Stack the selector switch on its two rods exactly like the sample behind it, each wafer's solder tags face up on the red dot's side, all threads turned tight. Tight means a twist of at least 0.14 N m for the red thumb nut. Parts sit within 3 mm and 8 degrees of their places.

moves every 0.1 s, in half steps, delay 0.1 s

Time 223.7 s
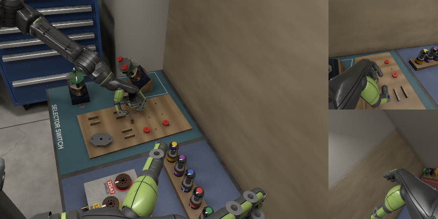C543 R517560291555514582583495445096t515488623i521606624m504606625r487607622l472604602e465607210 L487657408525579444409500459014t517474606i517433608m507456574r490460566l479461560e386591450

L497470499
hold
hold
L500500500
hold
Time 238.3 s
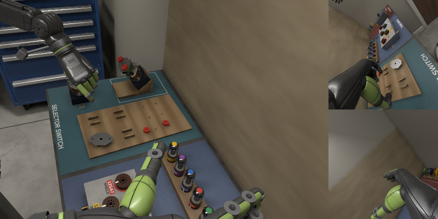C543 R517560291555514582583495445096t515488623i521606624m504606625r487607622l472604602e465607210 L454640402524597511452502588039t516490615i515416617m507457574r490460566l479461560e366583450

L554556419492560540500t500493497i501505500m500500498r500499498l500500498e693468486
L543564432490548538500t499500499i500502497m499500500r500499500l500499500e670504472
L533566443495538526500i500500496m500500501l500500501e632524467
L515558467498522513500t500503499r500500501l500500501e573524477
L503540486499510503500
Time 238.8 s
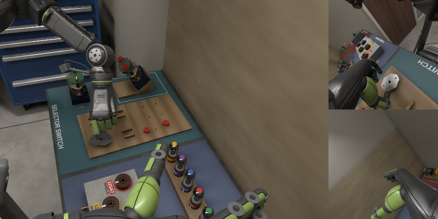C543 R518561291555514582583496445096t515488623i521606624m504606625r487607622l472604602e465607210 L464657386498600501491499600036t515489613i515418614m506457574r490459566l479461560e405582445

L497518499i500500499
hold
hold
hold
L499508498
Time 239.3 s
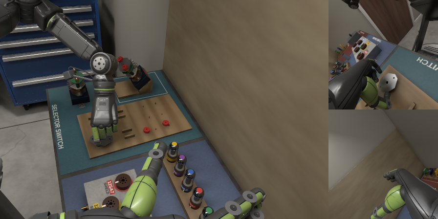C543 R517560291555514582583495445096t515488623i521606624m504606625r487607622l472604602e466607210 L464660386499600501492499600037t515489612i515418613m507457574r490459566l478461560e406584444

L498520497500498500500
L496522498
L496518500
L498510501
L498508501
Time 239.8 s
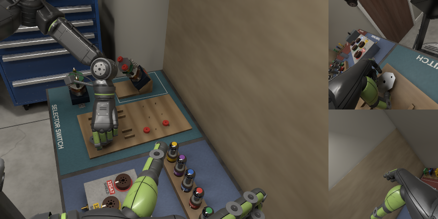C543 R517560291555514582583495445096t515488623i521606624m504606625r487607622l472604602e466607210 L464665385498600501491499600037t515489612i515418613m507457574r490459566l478461560e407586444

hold
L497502499
hold
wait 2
Lt501495494i501505494
hold
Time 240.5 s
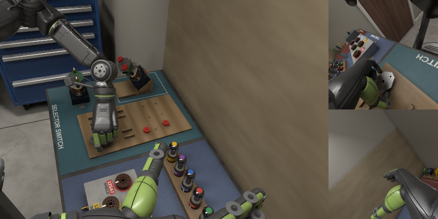C543 R517560291555514582583495445096t515488623i521606624m504606625r487607622l472604602e466607210 L464666385498600501491499600034t516487611i516420611m507457574r490459566l478461560e407587444

Lt501496496i501504496
Lt500496499i500504500
Lt500495500i500505500
Lt500498500i500501500
Lt500497499i500503499m500500499r500500499l501500499
Lt501494498i501505498m500500497r500500497l501500497
Li501506498
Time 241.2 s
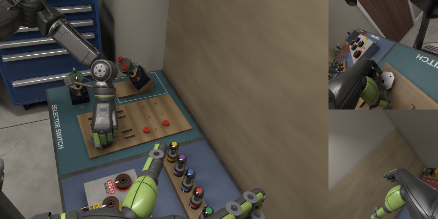C543 R517560291555514582583495445096t515488623i521606624m504606625r487607622l472604602e466607210 L464665385499600501491499600028t516483607i516424608m507457574r490459566l479461559e407587444

Lm500500497r500500497l501500497
Lm500500497r500500497
Lt499495499m500500497r500500497l500500498
Lm500500497r500500497l500500498
Lt499492498i501510497m500500497r500500497l500500498
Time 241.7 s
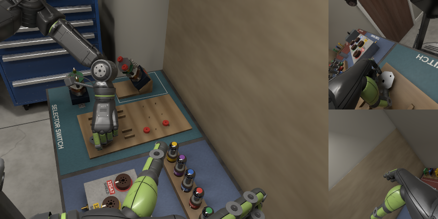C543 R517560291555514582583495445096t515488623i521606624m504606625r487607622l472604602e466607210 L464665385498600501491499600028t517482607i516423608m507457569r490460561l479461555e407587444

L498498501t500489497i502512496m500500497l500499498
L498496501m500500497r500499498l500499498
Lt501488497i502513496
L497494499m500499498r500499498l500499499
L497494499
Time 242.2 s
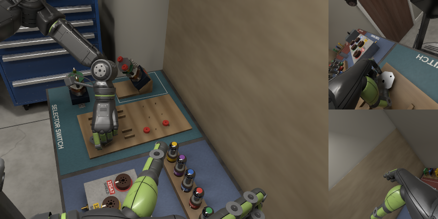C543 R517560291555514582583495445096t515488623i521606624m504606625r487607622l472604602e466607210 L464665385498600501491499600027t516482607i516423608m507456564r490459558l479460552e407587444

L498490501
L498488501t500488496m500499499r499499499l500499499
L498478501
L497468499
L492450510501490497500e473472509
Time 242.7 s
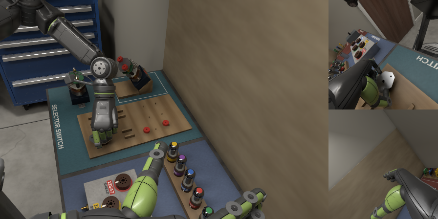C543 R517560291555514582583495445096t515488623i521606624m504606625r487607622l472604602e466607210 L464662386499600501491499600028t517482607i516423608m507455563r490458556l478458551e406585444

L483432526500474493500e435458520
L472426543501458483500
L463440555504446472500
L457450561504438465500
L456460562501436467500
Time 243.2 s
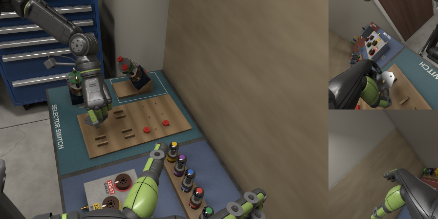C543 R517560291555514582583495445096t515488623i521606624m504606625r487607622l472604602e465607210 L458646395514599505458501591028t517482607i516423608m507455563r490458556l478458551e375579450

L457466564496434474500
L459472567495430484500
L460476569492428491500
L461480570490428495500e410542468
L460484573486428499500e428536466
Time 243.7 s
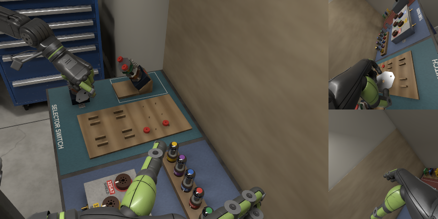C543 R517560291555514582583495445096t515488623i521606624m504606625r487607622l472604602e465607210 L448638413526595515414516548028t517482607i516423608m507455563r490458556l478458551e343594444

L461488570482430509500
L464492568477432516500
L469494565474436523500
L474502558474444523500
L477508551482450516500
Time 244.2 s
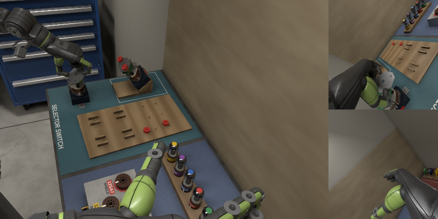C543 R517560291555514582583495445096t515488623i521606624m504606625r487607622l472604602e465607210 L438636431506600507401507485028t517482607i516423608m507455563r490458556l478458551e336597440

L482512539490462511500
L488516523496480505500
L496514512499492503500
hold
L502500499t498489496r500499500
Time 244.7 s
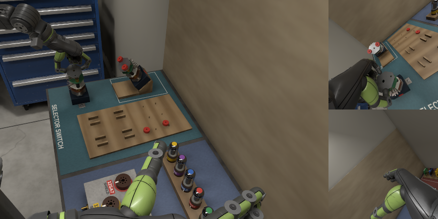C543 R517560291555514582583495445096t515488623i521606624m504606625r487607622l472604602e465607210 L434639438499600500407499462028t517482607i516423608m507455563r490458556l478458551e336597440

hold
hold
hold
L499498498496498500500
L499498498494496501500
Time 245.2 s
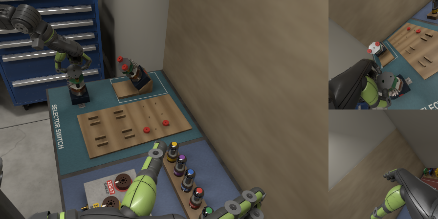C543 R517560291555514582583495445096t515488623i521606624m504606625r487607622l472604602e465607210 L434640438499600500407499462028t515482607i516423608m507455563r490457556l478458551e336596440

L500500500
L499502503498500501500
L499502503
hold
L500500500
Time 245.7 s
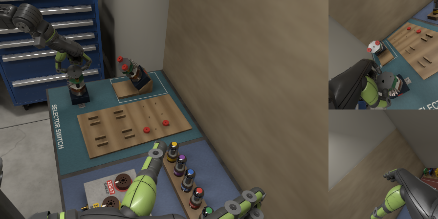C543 R517560291555514582583495445096t515488623i521606624m504606625r487607622l472604602e465607210 L434640438498600497408497461028t515482607i516423608m507455563r490457556l478458551e337596440

hold
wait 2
L500500500498498497500
L500500500496498493500e489512493
L498500501497498495500e491514494
L501500502
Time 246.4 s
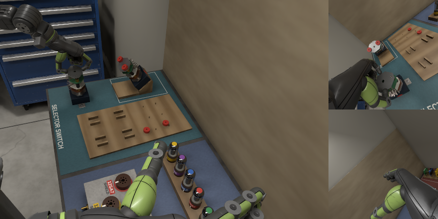C543 R517560291555514582583495445096t515488623i521606624m504606625r487607622l472604602e465607210 L434641439501600495408499460028t515482607i516423608m507455563r490457556l478458551e335598439

L501502502
hold
L500502500
hold
L499502498
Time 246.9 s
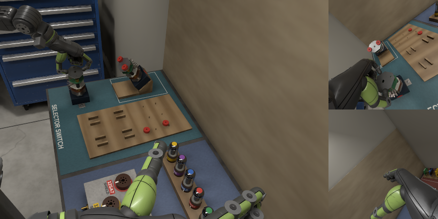C543 R517560291555514582583495445096t515488623i521606624m504606625r487607622l472604602e465607210 L434641439501600495408499460028t515482607i516423608m507455563r490457556l478458551e335598439

Lt501489496
hold
L500498500
L500498500499500498500
L500500500
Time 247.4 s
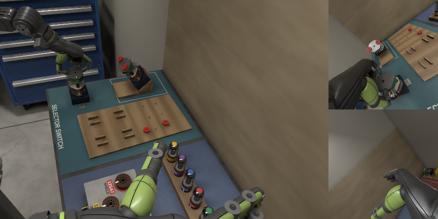C543 R517560291555514582583495445096t515488623i521606624m504606625r487607622l472604602e465607210 L434642439501600495408499460028t516482607i516423608m507455563r490457556l478458551e335598439

L498504501500500496500
L498506501
L500506500
hold
hold
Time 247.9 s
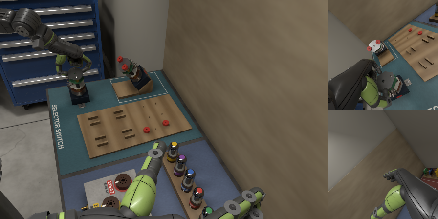C543 R517560291555514582583495445096t515488623i521606624m504606625r487607622l472604602e465607210 L434643439504600494408501460028t516482607i516423608m507455563r490457556l478458551e334599439

L500500500
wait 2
Lt500494498i501507498
Lt499500500i500501500
Lt500502500i500498500
Lt499504503i499496503
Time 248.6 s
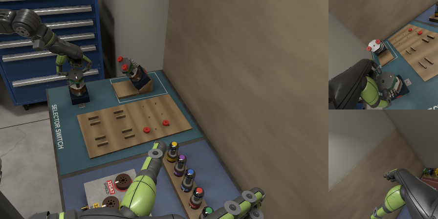C543 R517560291555514582583495445096t515488623i521606624m504606625r487607622l472604602e465607210 L434643439504600494408501460029t516482607i516423608m507455563r490457556l478458551e334599438

hold
Lm500501504r500502503l500501503
Lt500501500m500502507r500503504
L499496498i500501499m500502507r500502506l501502506
L499488498m500500506l500501503
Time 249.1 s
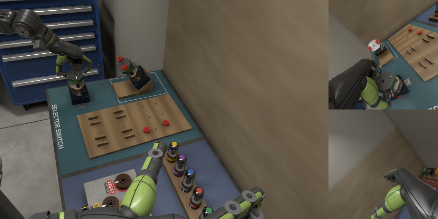C543 R517560291555514582583495445096t515488623i521606624m504606625r487607622l472604602e465607210 L434643439504600494408501460033t515486610i515419611m507457569r490460560l478460555e334599438

L500476500m500500505l500500503
L500460500r500500502l500500502
L500444500r500500502
L501448497r500500502
L501468497r500500502l501500501
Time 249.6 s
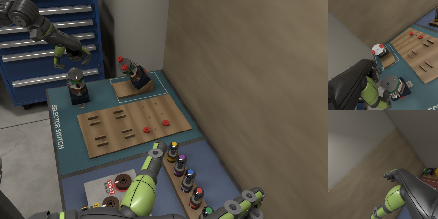C543 R517560291555514582583495445096t515488623i521606624m504606625r487607622l472604602e465607210 L434633439504600494408501460033t515486610i515420610m507457574r490460564l478460558e335598439

L500492500
L498512501
L497518499l500501501
L499510498
hold
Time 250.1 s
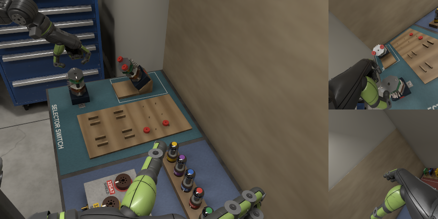C543 R517560291555514582583495445096t515488623i521606624m504606625r487607622l472604602e465607210 L434634439504600494408501460033t515486610i515420610m507457574r490460566l478461560e335598439

hold
Li500500501
Lt500502503i500497505m499500504
Lt503509510i502488512m499497521
Lt500517513i504480513m498476542
Lt500521509i505480507m500445543
Lt499516503i506492502m501447526
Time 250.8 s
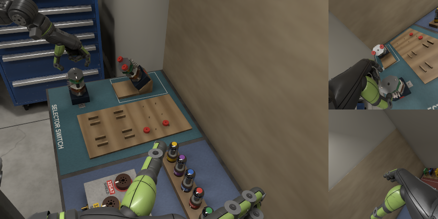C543 R517560291555514582583495445096t515488623i521606624m504606625r487607622l472604602e465607210 L434634439504600494408501460062t516500622i518401624m504444609r490460566l478461560e335598439

Lt501507501i505496500m502463508
Lt499503500m501484501
hold
hold
L503484498t499494501i500508501m500505499
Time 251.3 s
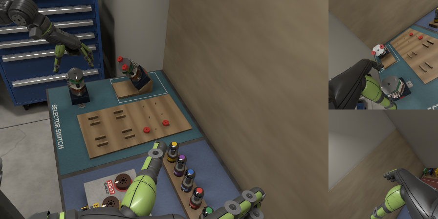C543 R517560291555514582583495445096t515488623i521606624m504606625r487607622l472604602e465607210 L434634439504600494408501460096t515512623i524394624m506394626r490460566l478461560e335598439

L510468494502498499500t500489501i500515501m500511499
L530454480507490496500t500486501i500513501m500511500
L551450465515482491500t500488500i500511500m500512500
L571462450523474479500t500489500i500511500m500512500
L583478440528472469500t500488500i500510500m500512500
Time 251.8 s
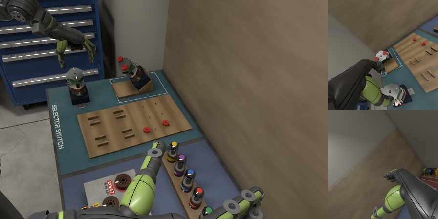C543 R517560291555514582583495445096t515488623i521606624m504606625r487607622l472604602e465607210 L443625434509600503413510452070t515495625i524412626m506410625r490460566l478461560e347590446

L589492435518472468500t500488500i500511500m500512500e637430529
L593502434503472470500t500489500i500512500m500512500e659428516
L595510440492472479500t500491500i500505500m500510500
L593522441486472488500t500498500i500505500m500505500
L593528441482472494500t500497500m500503500
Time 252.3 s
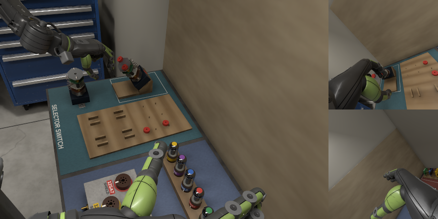C543 R517560291555514582583495445096t515488623i521606624m504606625r487607622l472604602e465607210 L468625419529595516433531433037t515479625i524427626m506428625r490460566l478461560e388575448

L591536442480474502500t500498499i500503499
L586546446479476520500t500491498i500505499m500505499r500500498l501500498e633496441
L584554449477476532500t500499500i500499500m500501500r500500501l501500500
L575564455483478534500i500498500m500499500r500500501
L562576460489482528500l500500501
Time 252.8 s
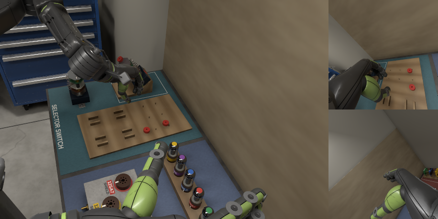C543 R517560291555514582583495445096t515488623i521606624m504606625r487607622l472604602e465607210 L492638405512599504449509414029t515475624i524431625m506431625r490460566l479461559e423576433

L545578473494486518500
L526570484498492508500e541536464
L511552496500496500500
L503534501
L498516501
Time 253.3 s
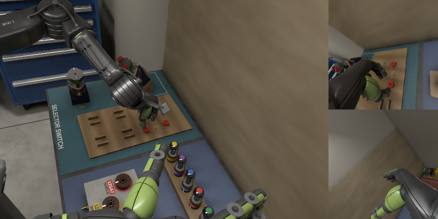C543 R517560291555514582583495445096t515488623i521606624m504606625r487607622l472604602e465607210 L500656399500600501457501410032t515477624i524429625m506430625r490460566l479461560e434585424

hold
hold
hold
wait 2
L495496503
hold
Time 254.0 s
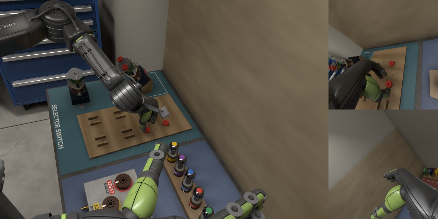C543 R517560291555514582583495445096t515488623i521606624m504606625r487607622l472604602e465607210 L500657399500600501457501410032t515477624i524429625m506430625r490460566l479461560e434586424

L497498502
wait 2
L497510499
L496522498
L496524498
L498516501
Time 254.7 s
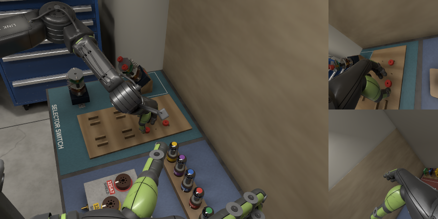C543 R517560291555514582583495445096t515488623i521606624m504606625r487607622l472604602e465607210 L500661399500600501457501410032t515477624i524429625m506430625r490460566l479461560e434588424

L498512501
L498508501
hold
L498500501
hold
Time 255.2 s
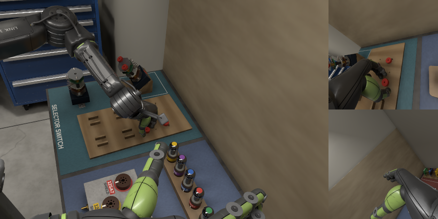C543 R517560291555514582583495445096t515488623i521606624m504606625r487607622l472604602e465607210 L500663399500600501457501410032t515477624i524429625m506430625r490460566l479461560e435589424

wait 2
Lt500489500i500511500m500511500
hold
Lt500497500i499500500m500501500
Lt500494498i499501499m500501499r500500499l500500499
Lt501488497i499504499m500504498r500500497l501500497
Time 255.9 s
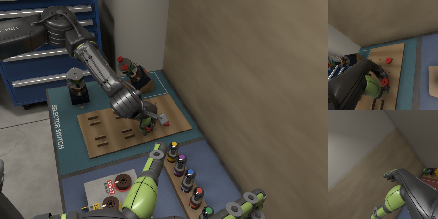C543 R517560291555514582583495445096t515488623i521606624m504606625r487607622l472604602e465607210 L500663399500600501457501410019t515470625i523436625m506436625r490460566l479461560e435589424

Lt501485495i500508498m500508497
L496490500t501487496r500500497l501499497
L496474500r500500497l501500497
L491452505500498500500r500500497l500500498e492468507
L482432513499496498500r500500497l500500498
